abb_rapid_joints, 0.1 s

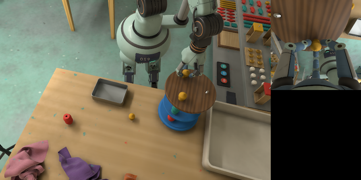R joints -16 2 121 -2 51 148, 351 98 281, 0 0 -100, -67 -75 0, 30, tips 0 -23 147, 20 12 147, -19 11 147. Torso joints 291. Base. Camera 828 -226 962, -51 12 -85, 13 99 6
MoveAbsJ [-15.5,1.9,120.9,-2.1,50.5,148.5], vmax, fine, tool0;
g_MoveTo 29.5;
Set_thumb [0.0,-23.0,146.5];
Set_index [19.7,11.7,146.7];
Set_middle [-19.4,11.4,146.9];
Set_torso [290.7];
Set_base [0.0,0.0,0.0];

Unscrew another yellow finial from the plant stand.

MoveAbsJ [-15.5,1.9,120.9,-2.1,50.5,147.5], vmax, fine, tool0;
g_MoveTo 12.3;
Set_thumb [0.0,-15.9,143.6];
Set_index [10.1,5.6,141.6];
Set_middle [-9.2,5.3,141.8];
